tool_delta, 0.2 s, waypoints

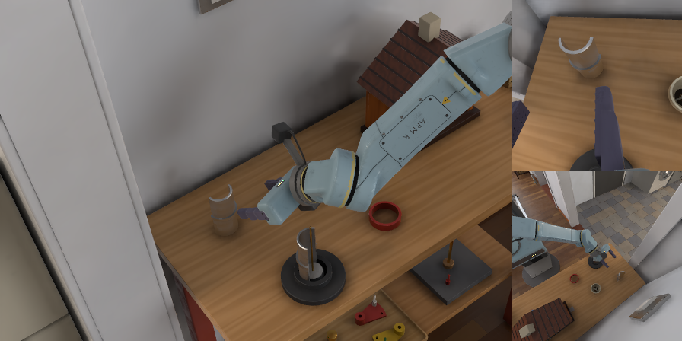R -58 931 845, -65 58 50, 61 0 79, 64. Camera 1080, -6 72 69, 100 9 0

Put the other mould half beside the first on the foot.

R521501540489500508501
